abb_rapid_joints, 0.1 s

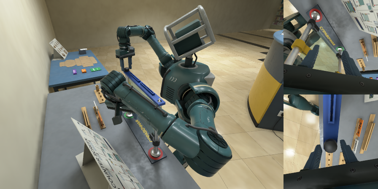R joints 145 38 -112 105 134 -95 112, 361 -155 393, -2 1 -100, 79 61 -1, 46. L joints 122 67 -97 108 133 -97 -62, 358 243 340, -16 -40 -90, 94 -35 -1, 56. Torso joints 363. Base. Camera 340 710 721, -7 -85 -52, -100 9 0
T_ROB_R: MoveAbsJ [144.6,38.5,-111.6,104.8,134.5,-95.1,112.5], vmax, fine, tool0;
T_ROB_R: g_MoveTo 46.1;
T_ROB_L: MoveAbsJ [122.1,66.7,-96.7,107.6,133.0,-97.2,-61.9], vmax, fine, tool0;
T_ROB_L: g_MoveTo 56.2;
Set_torso [362.8];
Set_base [0.0,0.0,0.0];

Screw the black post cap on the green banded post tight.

T_ROB_R: MoveAbsJ [140.1,39.7,-106.0,104.8,131.8,-97.7,87.5], vmax, fine, tool0;
T_ROB_L: MoveAbsJ [122.1,66.8,-96.7,107.7,133.0,-97.1,-61.9], vmax, fine, tool0;
Set_base [-0.1,-0.1,0.0];
